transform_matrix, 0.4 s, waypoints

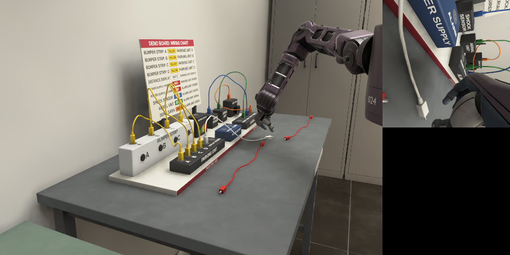R 194 -578 46, -58 -27 -77, 44 -90 -2, 15, tips 12 20 105, 13 60 106, 5 36 63, -8 34 55, -18 33 50. Base. Camera 594 680 396, -6 -96 -26, -100 7 -1
matrix: 0.680 0.444 -0.584 0.194 0.352 -0.896 -0.271 -0.578 -0.643 -0.022 -0.765 0.046; gripper: 0.015; thumb: 0.012 0.020 0.105; index: 0.013 0.060 0.106; middle: 0.005 0.036 0.063; ring: -0.008 0.034 0.055; little: -0.018 0.033 0.050
base: 0.000 0.000 0.000

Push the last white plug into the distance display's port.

matrix: 0.718 0.334 -0.610 0.194 0.269 -0.942 -0.200 -0.576 -0.642 -0.021 -0.766 0.013; index: 0.013 0.059 0.106; middle: 0.005 0.036 0.062; ring: -0.008 0.033 0.055; little: -0.017 0.033 0.049
